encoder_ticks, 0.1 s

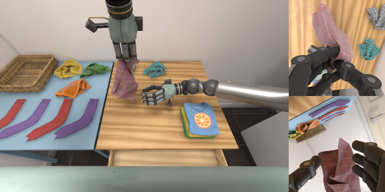R joints 72 53 -102 105 -4 37 -10, 476 -6 973, -7 98 -17, -93 -1 36, 50, tips 0 -35 145, 23 33 147, 0 33 146, -23 33 146. L joints 145 18 -114 108 -68 36 -1, 491 57 1188, 20 0 -98, 98 2 20, 0, tips 0 4 144, 23 -4 145, 0 -14 148, -23 3 145. Torso joints 730. Base. Head 0 54. Camera 127 -1 1447, 58 0 -82, 0 -100 0
2862,2647,883,3243,2007,2472,1939,50,0,-35,145,23,33,147,0,33,146,-23,33,146,3695,2250,753,3276,1270,2455,2041,0,0,4,144,23,-4,145,0,-14,148,-23,3,145,730,0,0,2048,2049,2667

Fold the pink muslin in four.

2855,2635,887,3254,2012,2443,1937,51,0,-35,145,23,33,147,0,33,146,-23,33,146,3695,2251,752,3276,1270,2455,2041,0,0,-3,141,23,-4,145,0,-6,145,-23,4,145,730,0,0,2048,2050,2667
